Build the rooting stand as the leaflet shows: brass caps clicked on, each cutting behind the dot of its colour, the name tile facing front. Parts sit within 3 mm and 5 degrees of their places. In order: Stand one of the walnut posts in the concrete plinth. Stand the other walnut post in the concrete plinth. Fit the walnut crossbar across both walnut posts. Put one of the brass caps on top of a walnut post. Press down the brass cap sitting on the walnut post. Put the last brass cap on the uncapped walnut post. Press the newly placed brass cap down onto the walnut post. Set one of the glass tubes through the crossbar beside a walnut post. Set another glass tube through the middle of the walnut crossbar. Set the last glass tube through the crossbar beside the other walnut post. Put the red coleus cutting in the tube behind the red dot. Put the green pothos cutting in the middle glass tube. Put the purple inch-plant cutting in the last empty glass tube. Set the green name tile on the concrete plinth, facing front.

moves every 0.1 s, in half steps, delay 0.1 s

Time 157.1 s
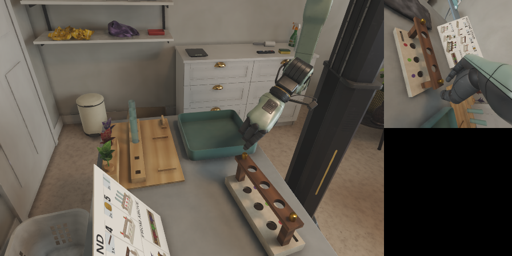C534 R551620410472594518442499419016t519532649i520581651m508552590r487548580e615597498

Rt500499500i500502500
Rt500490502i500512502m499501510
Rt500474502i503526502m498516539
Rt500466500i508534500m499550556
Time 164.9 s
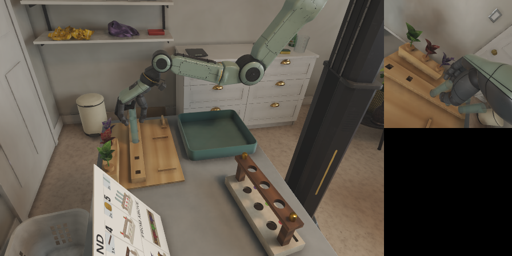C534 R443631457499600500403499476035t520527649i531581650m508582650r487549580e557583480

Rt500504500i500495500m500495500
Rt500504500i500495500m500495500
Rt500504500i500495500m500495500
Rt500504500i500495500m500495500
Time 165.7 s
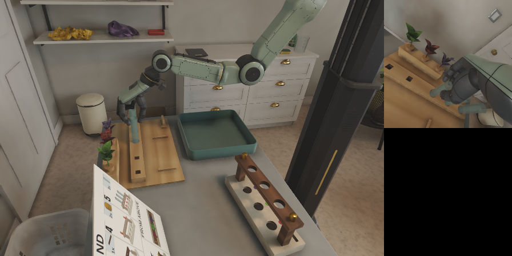C534 R443631457499600500403499476023t519532648i531574650m508574650r487549579e557583480

R500476500t503526492r500500496
R500466500t502526492i498486496m500487495r500500497
R502458499i498487496r500500497
R514452488r500500497
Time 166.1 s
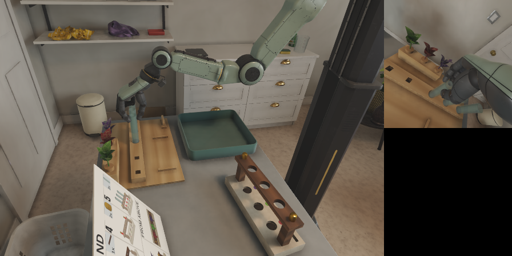C534 R444624457499600500403499476020t520534648i531573650m508574650r487549574e556583480

R531448476m499487494r500501497
R551450459
R569454446t503526492r500501497
R577462440501500497500
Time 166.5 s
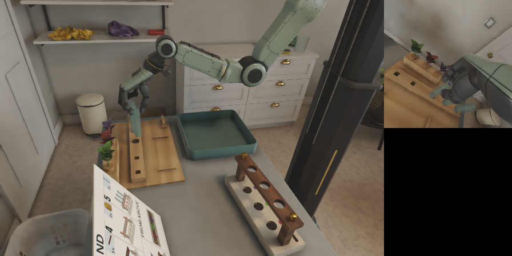C534 R452614450499600500403499477020t519534648i531573650m507574650r487550571e562586477

R578470437
R579474434501496497500i497487495r500501498
R580476436501492497500
R580478436499490498500
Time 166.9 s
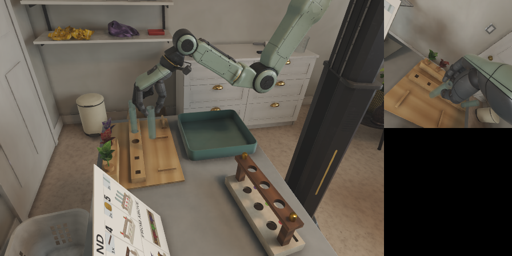C534 R471607434499600501403499474020t519534648i531573650m507574650r487551568e571590472

R582480435499488498500
R582482435501484497500
R582484435501484497500
R581484433498484496500
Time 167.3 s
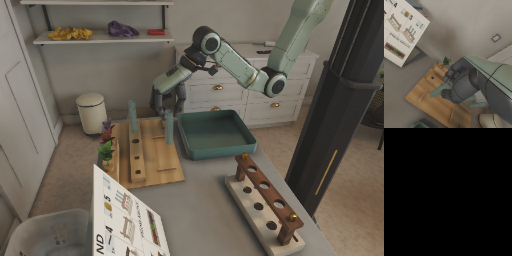C534 R487603422499600501406499465020t519534648i530573650m507574649r487551568e579592469

R581486433498482496500
R582488435501482497500
R582488435501482497500
R581488433499482498500
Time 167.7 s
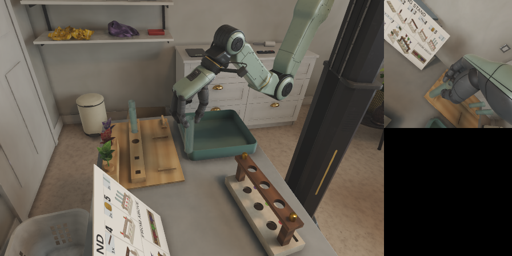C534 R505599407499600501411500453020t519534648i530573650m507574649r487551568e585593466

R582490435499484498500
R582490435501484497500
R582490435501484497500
R581492433499486498500
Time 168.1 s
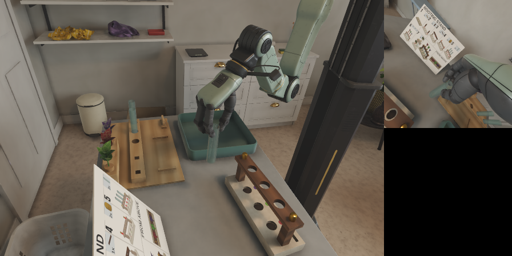C534 R523597392500600502418501443020t519534648i530573650m507574649r487551568e590593462

R582494435499488498500
R582494435
R582494435499496498500
R581496433
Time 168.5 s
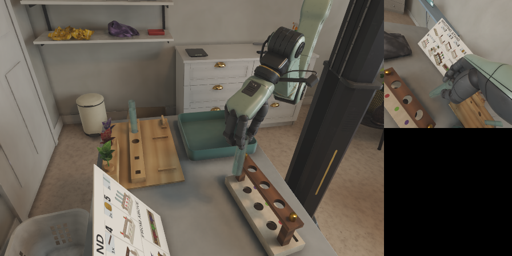C534 R541596377500600502422501437020t519534648i530573650m507574649r487551568e594593456

R580500436
R575506441
R567510447
R547512464
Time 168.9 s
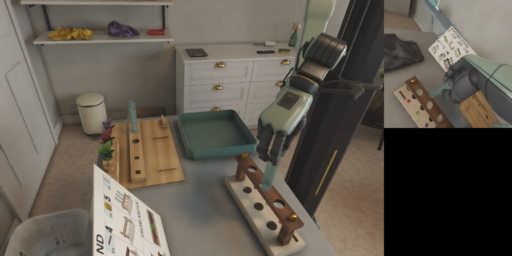C534 R560597361500600502423501437020t519534648i530573650m507574649r487551568e599591449

R524514481
R508510494
hold
hold
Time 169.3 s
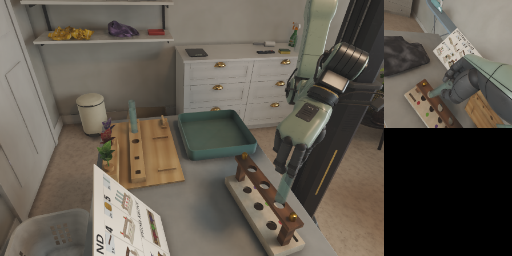C534 R563599359500600502423501437020t519534648i530573650m507574649r487551568e600591449

hold
hold
R500500500497500499500
R500504500496500500500
R501510502496500500500
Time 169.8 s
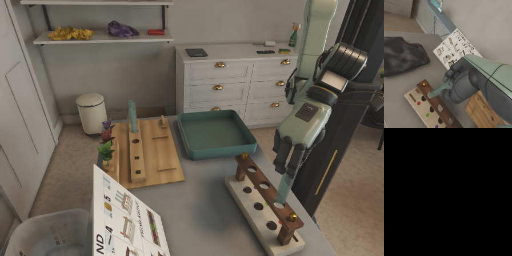C534 R563599359501600500423500437020t519534648i530573650m507574649r487551568e601591450

R501514502
R501514502
R500514500
R500508500
